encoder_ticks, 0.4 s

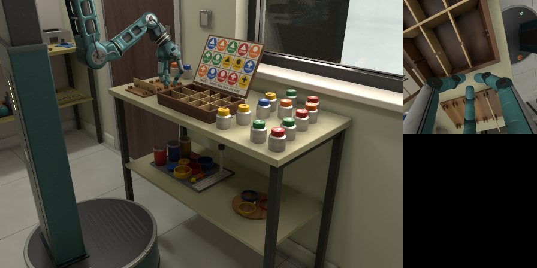R joints -11 -3 118 -32 -89 -134, 400 -4 65, 1 -2 -100, -73 68 -2, 20, tips 0 -18 152, 16 9 152, -16 9 152. Torso joints 685. Base. Camera -319 -1275 498, 51 75 -42, 82 -57 -1
1928,2019,3389,1680,1040,526,20,0,-18,152,16,9,152,-16,9,152,685,0,0,2048

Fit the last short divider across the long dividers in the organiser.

1771,1978,3438,1760,1093,411,20,0,-19,152,16,9,152,-16,10,152,685,0,0,2048
